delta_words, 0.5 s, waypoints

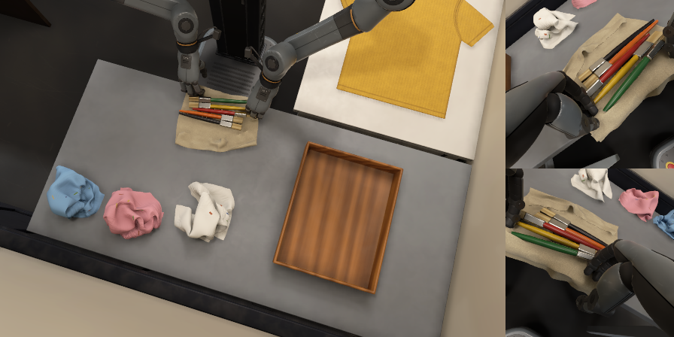R -168 1145 526, 19 98 4, -27 10 -96, 36, tips 16 20 124, 26 73 124, 6 73 124, -15 73 120. L 3 1147 452, -6 98 21, 38 -17 91, 3, tips 17 -37 124, 24 -57 125, 6 -56 124, -13 -57 121. Base. Camera 1165, 0 98 20, 100 0 0

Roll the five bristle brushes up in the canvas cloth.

R down 2 away 1 tipaway 0 open 1t500500500i500500500m500500500r500500501 L left 2 down 2 near 10 tipaway 0 open 3t500500500i500500501m500495502r500500500 B500500500
